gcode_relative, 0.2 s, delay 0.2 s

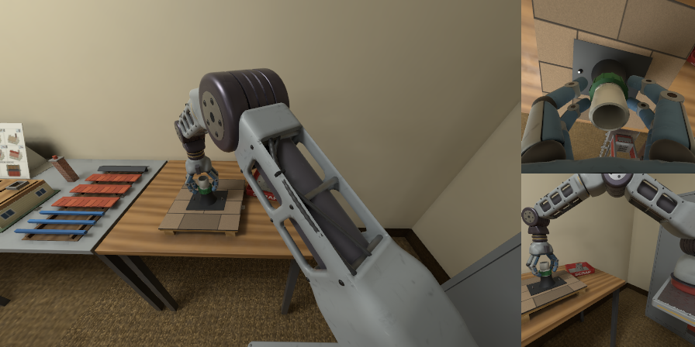R 840 433 926, 0 0 -100, 25 -97 0, 57, tips 18 -37 147, 18 36 146, -18 36 146, -18 -36 146. Base. Camera 294 191 1406, 80 1 -60, 1 -100 0

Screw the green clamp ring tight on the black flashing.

G91 G1 X0.0 Y-0.7 Z-0.1 A0.0 B0.0 C25.0 S55.6
